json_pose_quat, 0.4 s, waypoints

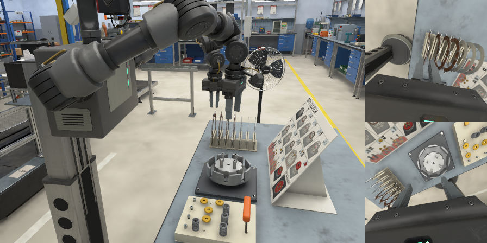R 525 32 269, -1 3 -100, -36 -93 -3, 74. L 448 337 197, 0 0 -100, 100 -9 0, 14. Base. Camera 493 -869 575, -15 92 -36, 99 15 -2
{"right": {"position": [0.525, 0.032, 0.269], "rotation": [0.014, -0.983, 0.185, 0.007], "gripper": 0.074}, "left": {"position": [0.448, 0.337, 0.197], "rotation": [0.000, -0.739, -0.673, -0.001], "gripper": 0.014}, "base": [0.000, 0.000, 0.000]}

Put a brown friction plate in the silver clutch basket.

{"right": {"position": [0.523, 0.039, 0.259], "rotation": [0.137, -0.826, 0.521, 0.169]}, "left": {"position": [0.448, 0.337, 0.198]}, "base": [0.000, 0.000, -0.001]}
